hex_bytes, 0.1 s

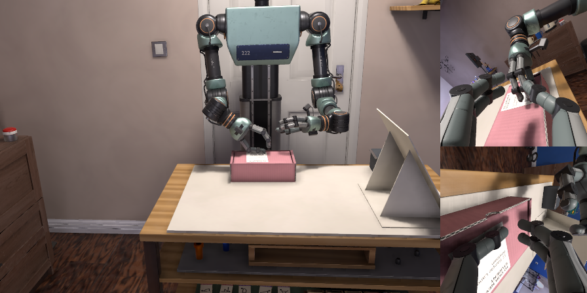R 151 489 1447, 78 60 -16, 60 -80 -5, 13, tips 0 -17 146, 12 14 146, -12 14 146. L 213 422 1465, -98 1 -20, -15 60 78, 26, tips 0 22 145, 12 -21 147, -12 -20 146. Base. Camera 592, -1 32 95, 100 3 0

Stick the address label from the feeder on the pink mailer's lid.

77280B817800800800D9F800800800800800800800800800800800800800800800CBA800800800800800800800800800800800800
